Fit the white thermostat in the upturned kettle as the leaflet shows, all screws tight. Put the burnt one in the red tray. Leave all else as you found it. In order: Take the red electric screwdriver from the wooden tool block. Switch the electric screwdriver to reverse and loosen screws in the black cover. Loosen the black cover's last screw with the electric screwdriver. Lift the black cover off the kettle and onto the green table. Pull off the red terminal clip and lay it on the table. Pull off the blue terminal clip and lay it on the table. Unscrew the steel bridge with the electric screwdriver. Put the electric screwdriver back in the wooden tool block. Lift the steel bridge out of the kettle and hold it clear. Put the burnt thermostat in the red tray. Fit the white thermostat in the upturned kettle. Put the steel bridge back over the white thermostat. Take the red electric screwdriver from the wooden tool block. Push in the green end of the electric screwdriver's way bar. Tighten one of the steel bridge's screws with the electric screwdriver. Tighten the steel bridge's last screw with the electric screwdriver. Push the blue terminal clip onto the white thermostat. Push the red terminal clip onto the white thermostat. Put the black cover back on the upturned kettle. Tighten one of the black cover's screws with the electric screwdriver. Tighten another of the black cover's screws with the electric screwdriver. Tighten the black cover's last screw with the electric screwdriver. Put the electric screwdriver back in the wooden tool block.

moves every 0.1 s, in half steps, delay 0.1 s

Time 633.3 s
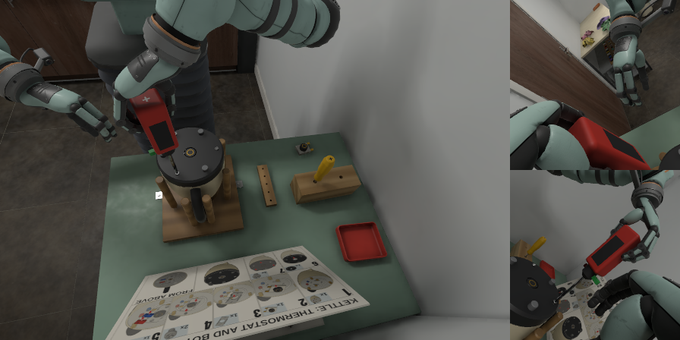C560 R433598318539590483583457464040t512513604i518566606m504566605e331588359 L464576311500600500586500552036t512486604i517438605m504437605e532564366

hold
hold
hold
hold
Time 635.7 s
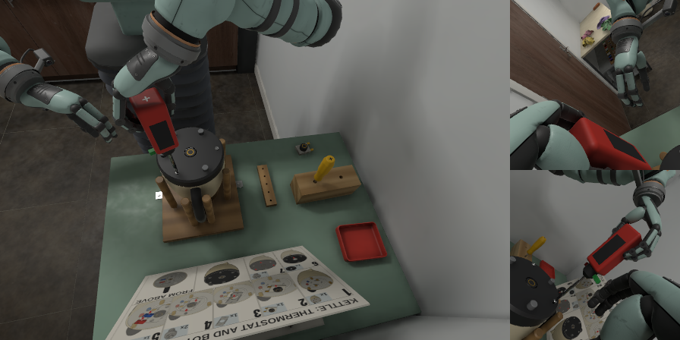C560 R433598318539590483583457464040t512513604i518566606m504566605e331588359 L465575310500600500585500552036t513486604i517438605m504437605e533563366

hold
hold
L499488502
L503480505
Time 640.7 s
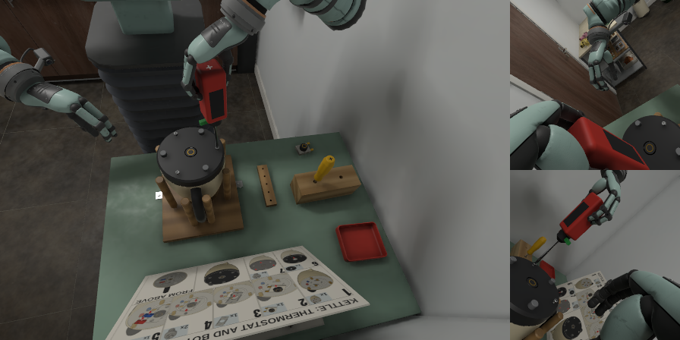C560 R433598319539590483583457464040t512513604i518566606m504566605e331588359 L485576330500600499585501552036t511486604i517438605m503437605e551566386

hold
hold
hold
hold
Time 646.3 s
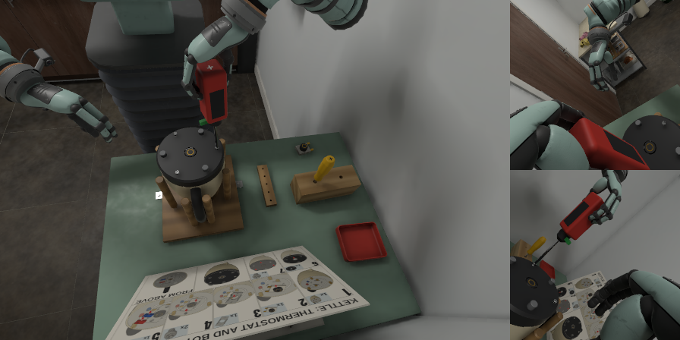C560 R433598318539591483583457464040t512513604i518566606m504566605e331588359 L485576329500600499585501552036t511486604i517438605m503437605e551565386

hold
hold
R508500500503502505500 L501490502
R521502500506504508500 L503480503
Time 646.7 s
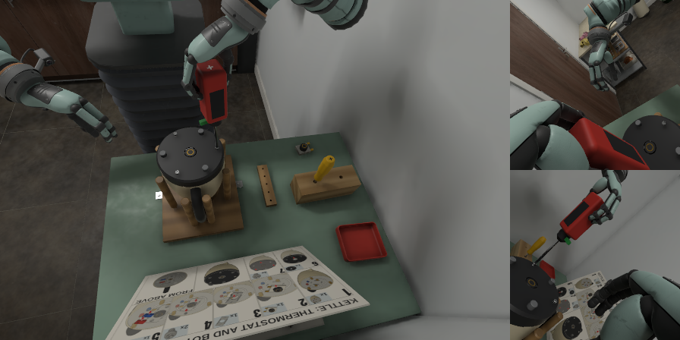C560 R433598318538591483583458464040t512513604i518566606m504566605e331588359 L485576329500600499585501552036t511486604i517438605m503437605e551565386

R540504498509508513500 L522476504500494500500
R556506496513512521500 L546476507502486501500
R566508497515514525500e591494442 L567480512502482501500e529488544
R570510496517514526500e598488444 L581484514500478500500e529492555
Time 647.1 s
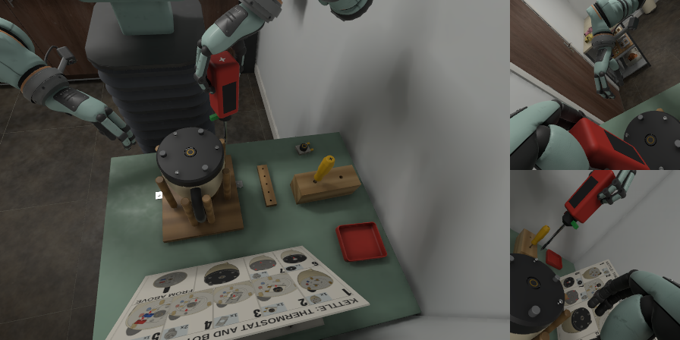C560 R443600317525596489585472455040t512513604i518566606m504566605e342588351 L492572330500600500582500558036t511486604i517438605m503437605e554561389

R571510494517514526500 L581488514500476500500
R569510494515514525500 L571488513501480498500
R566510495515514525500 L547490510501486498500
R564510494518514524500 L525492506501490498500
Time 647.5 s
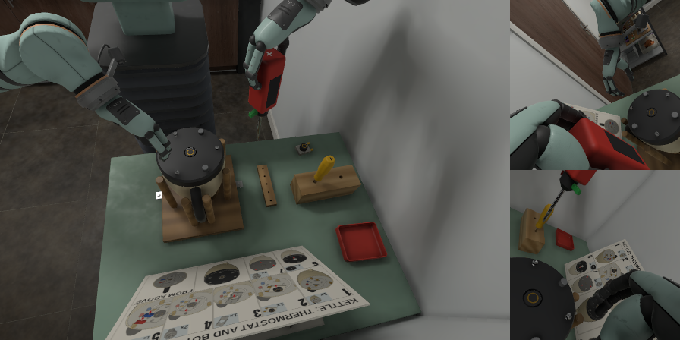C560 R459604316505600501582497443040t512513604i518566606m504566605e364584340 L509570333500600500571500570036t511486604i517438605m503437605e561559402

R565512492518514524500 L510492503
R567512491516514524500 L499494502
R569514492516514524500
R564520494516514524500
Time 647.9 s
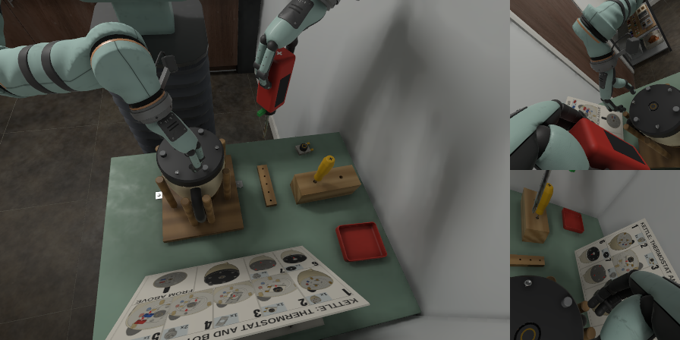C560 R474607314486598515574521436040t512513604i518566606m504566605e387575335 L512570333500600500569500572036t511486604i517438605m503437605e562557404

R542530498510510516500
R518534501504504507500
R504520501
R496504501
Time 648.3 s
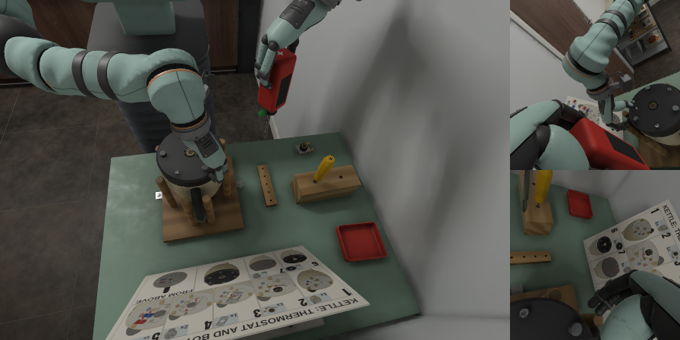C560 R482614313475594524567534434040t512513604i518566606m504566605e405570338 L512570333500600500569500572036t511486604i517438605m503437605e562557404

hold
hold
R499506502
R499514502
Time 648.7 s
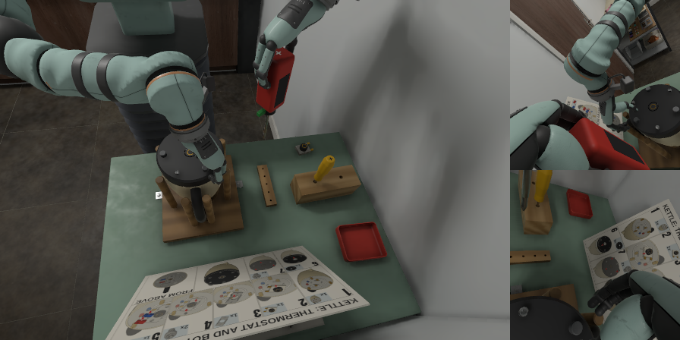C560 R482615313476594523567533434040t512513604i518566606m504566605e405570339 L512570333500600500569500572036t511486604i517438605m503437605e562557404

R498516501
R498516501
R497516503501500498500 L495494503500500500500
R496514501
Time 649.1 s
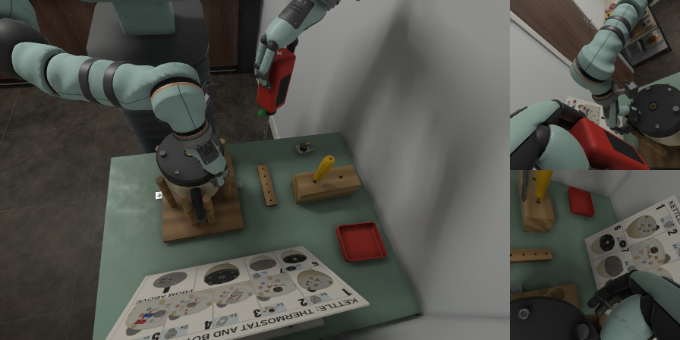C560 R482619313476594523567533434040t512513604i518566606m504566605e405572340 L512570333500600500569500572036t511486604i517438605m503437605e562557404

R496506501
R497500503
hold
Rt500503500i500496500m500497500
Rt500505500i500494500m500495500
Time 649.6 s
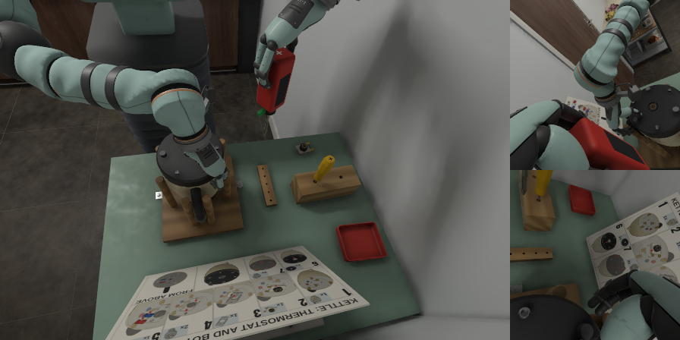C560 R482621313477594524567533434040t512513604i518566606m504566605e405573340 L512570333500600501569500572036t511486604i517438605m503437605e562557404

Ri500494500m500495500
Rt500504500i500493500m500495500
Rt500504500i500493500m500495500
Rt500504500i500493500m500495500
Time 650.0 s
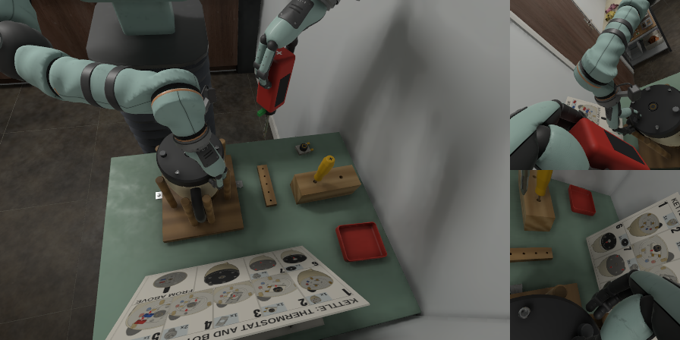C560 R482621313477594524567533434030t513517604i518559606m504560605e405573340 L512570333500600501569500572036t511486604i517438605m503437605e562557404

Rt500504500i500493500m500495500
Rt500499500i500498499m500495500
Rm500495500
Rm500494500
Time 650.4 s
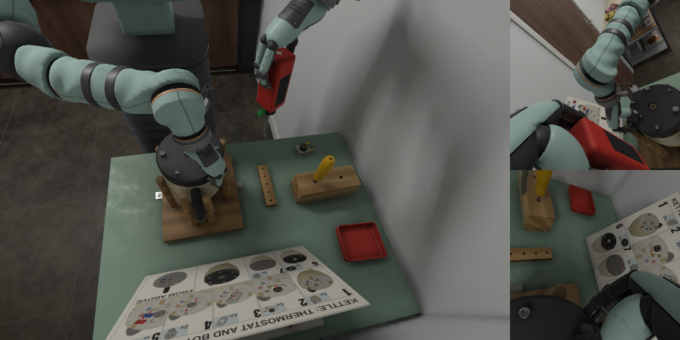C560 R482621313477594524567533434024t512518605i518555606m504555606e405573340 L512570333500600501569500572036t511486604i517438605m503437605e562557404

Rt501509498i500493498m500499499
Rt501516496i500489497m500498498
Rt502521495i499487497m500497498
Rm500496498
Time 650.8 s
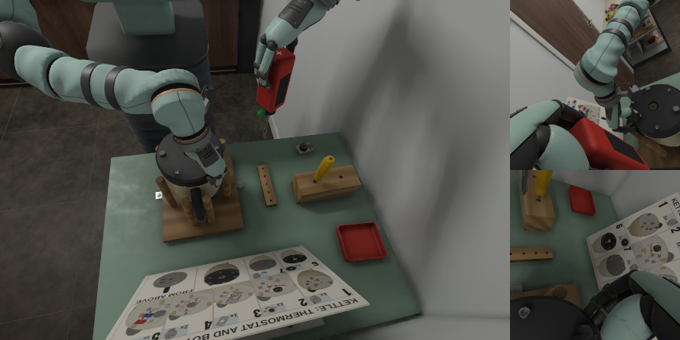C560 R482621313477594523567533434022t513518604i518552605m504553605e405573340 L512570333500600501569500572036t511486604i517438605m503437605e562557404

Rt501518496
Rt500512498i500490497m500497499
hold
hold
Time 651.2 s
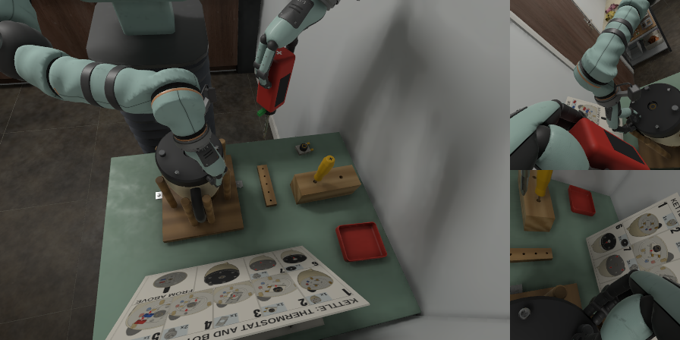C560 R482621313477594523567533434021t513520605i517553606m503553605e405573340 L512570333500600500569500572036t511486604i517438605m503437605e562557404

Rt500514497
R495498503t501516496i499489496
R493498502t501518495i499488495m500496498
Ri499487495
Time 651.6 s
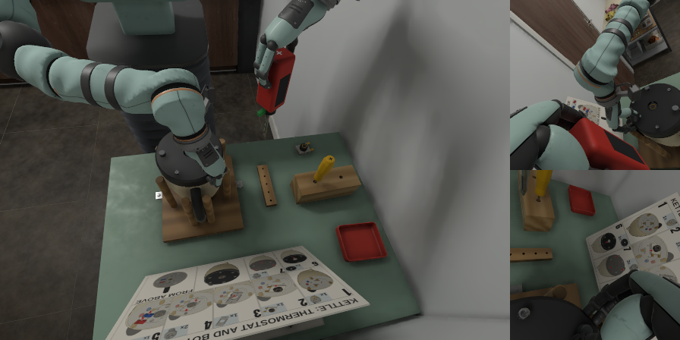C560 R482621313477594523567533434021t513519605i518552606m503553605e405573340 L512570333500600501569500572036t511486604i517438605m503437605e562557404

hold
hold
R498490501
R498484501
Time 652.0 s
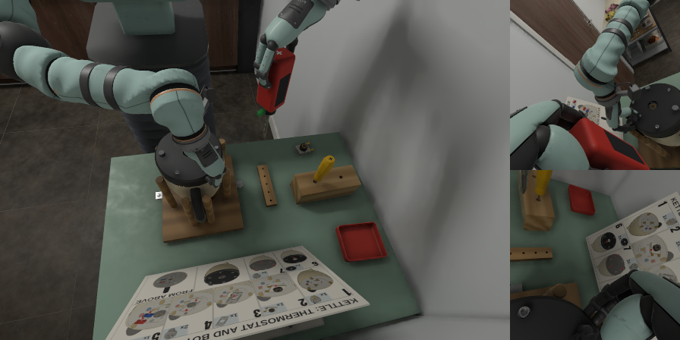C560 R482621313477594523567533434020t513520605i517552605m503552605e405573340 L512570333500600501569500572036t511486604i517438605m503437605e562557404

R497482503t500515496i500489496m501498499
R497484503t499512497i500491497
R497488503t500512497
Rm500497499
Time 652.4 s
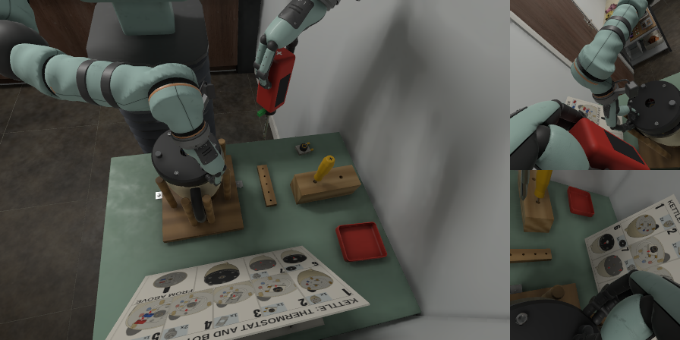C560 R482619313477594523567533434020t512520605i518552605m504553605e404572340 L512570333500600501569500572036t511486604i517438605m503437605e562557404

hold
hold
hold
R498474501
R493454502
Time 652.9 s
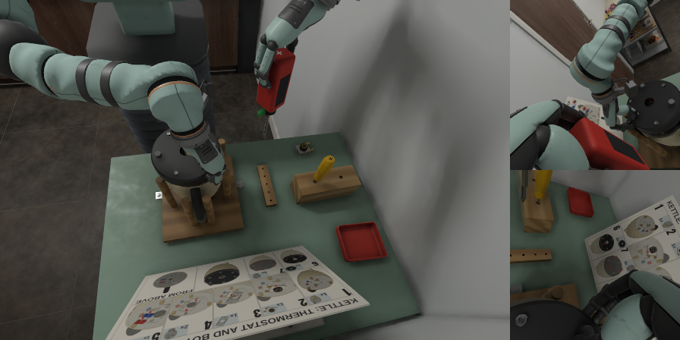C560 R482618313477594523567533434021t512520605i518552605m504553605e404572339 L512570333500600501569500572036t511486604i517438605m503437605e562557404

R473458507500502500500t502514497i499490497
R450470512500504500500t503515496i499489496
R426484517500504500500t503517496i499488496m500496499
R409494519500504500500i499487496
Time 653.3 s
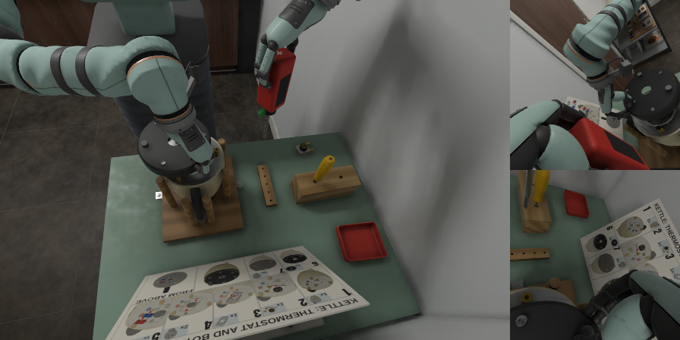C560 R475610315478595523566532432020t512520604i518552605m504553605e398571336 L512570333500600500569500572036t511486604i517438605m503437605e562557404

R402498521499504502500
R401498523499506502500
R404498521499506502500
R406498522499504502500e414512510
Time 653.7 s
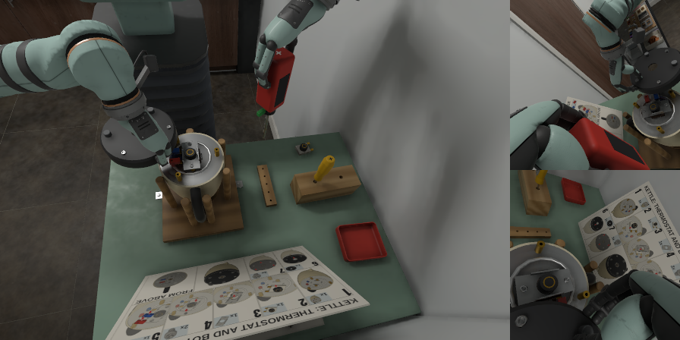C560 R454610319479595522564530429020t512520605i518552606m504553605e377575334 L512570333500600500569500572036t511486604i517438605m503437605e562557405

R408502522499504502500
R413508520499504502500
R428524516502504501500
R447542511502504501500t503517495i499487495
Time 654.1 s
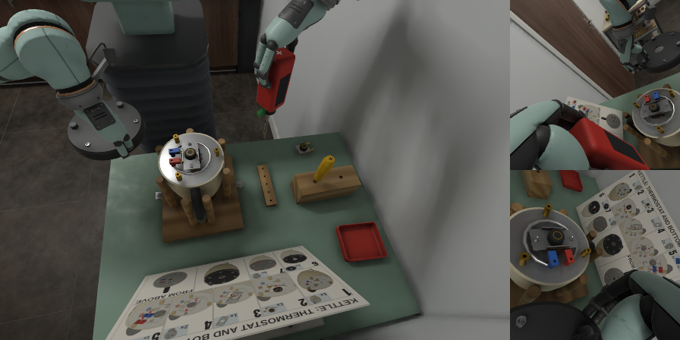C560 R435612323480596521562529427020t512520605i518552606m504553605e358578337 L512570333500600500569500572036t511486604i517438605m503437605e562557405

R469564507
R484580504
R495588503e501552538
R497592503499500502500
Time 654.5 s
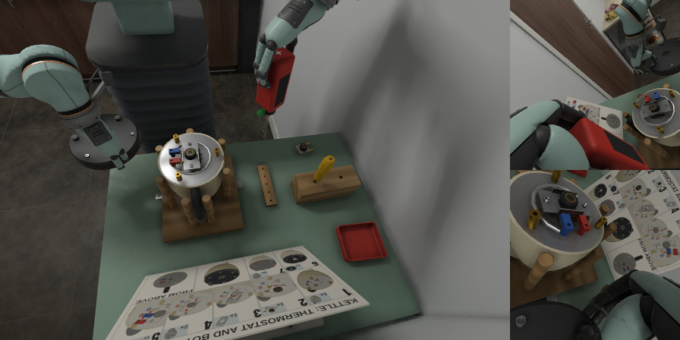C560 R429628324480595522561530426020t512520604i518552606m504553605e351586345 L512570333500600500569500572036t511486604i517438605m503437605e562557405

R497592503
R498592501
R499594504
R499590504
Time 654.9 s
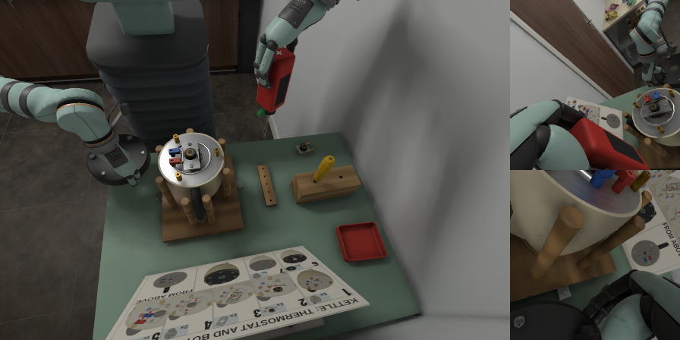C560 R429649324479595522560531426020t512520604i518552606m504553605e352595352 L512570333500600500569500572036t511486604i517438605m503437605e562557405

R498574501
R498556501
R499538504
R499522504t502513497i499490496m500498499
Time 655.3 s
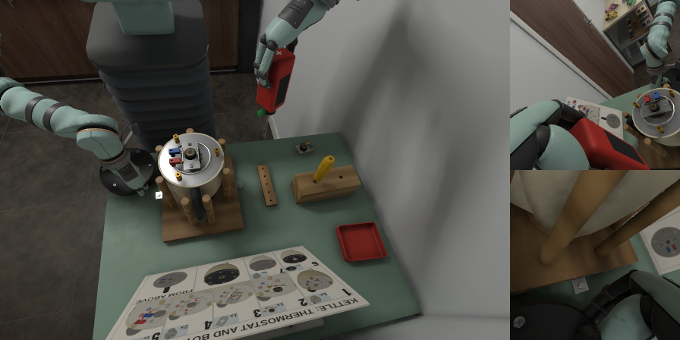C560 R429665324479595522560531426020t512520604i518552606m504553605e355600357 L512570333500600501569500572036t511486604i517438605m503437605e562557405

R498508501t501504499i500497499m500499500
Rt500499500i500501500m500501500
Rt500499500m500502500
Rt500499500i500502500m500502500
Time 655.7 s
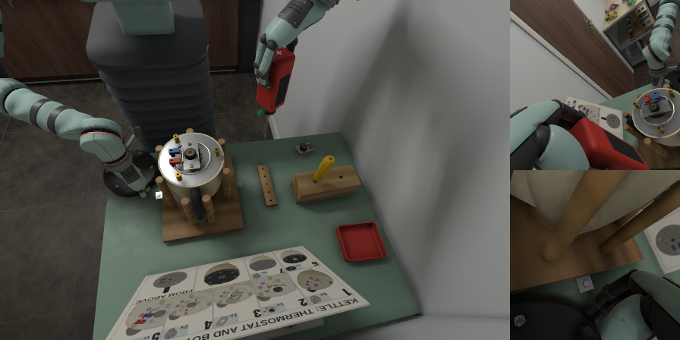C560 R429667324479595522560530426023t512518605i518553606m504553605e356601358 L512570333500600500569500572036t511486604i517438605m503437605e562557405

Rt500498500i500502500m500503500
Rt500495500i500507500m500507500
Rt500491500i500514500m500511500
Rt501494500i500511500
Rt501499500m500506500 Lt503466489
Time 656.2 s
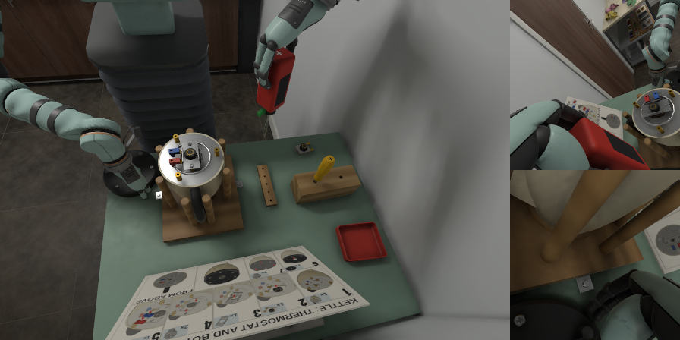C560 R429667324479595522560530426035t512513605i518560606m503561605e356601358 L512570333500600501569500572036t511486604i517438605m503437605e562558404

hold
Rt500502500
hold
hold
